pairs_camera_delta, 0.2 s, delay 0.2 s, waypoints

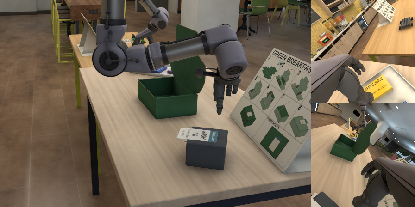R 197 -1 1148, 1 86 51, 12 -51 85, 62, tips 15 8 125, 24 85 126, 5 85 126, -11 40 66, -27 37 59. L -63 -283 2001, -1 94 35, 92 15 -37, 60, tips 15 -9 125, 24 -84 125, 5 -84 126, -11 -40 66, -27 -38 59. Base. Camera 1345, 1 -94 -35

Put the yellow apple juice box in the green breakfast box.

R: position x=-1 y=+1 z=+0 rotation rx=-0.7 ry=-0.3 rz=+0.1 grip=-1 thumb thumb_x=+1 thumb_y=+0 thumb_z=+0 index index_x=+0 index_y=-1 index_z=+0 middle middle_x=+0 middle_y=+0 middle_z=+0 ring ring_x=+0 ring_y=+0 ring_z=+0 little little_x=+0 little_y=+0 little_z=+0 | L: position x=+3 y=+27 z=+12 rotation rx=+0.1 ry=+0.4 rz=+0.3 grip=-1 thumb thumb_x=+0 thumb_y=+0 thumb_z=+0 index index_x=+0 index_y=+0 index_z=+0 middle middle_x=+0 middle_y=+0 middle_z=+0 ring ring_x=+0 ring_y=+0 ring_z=+0 little little_x=+0 little_y=+0 little_z=+0 | base forward=+1 left=+0 turn_left=+0.0
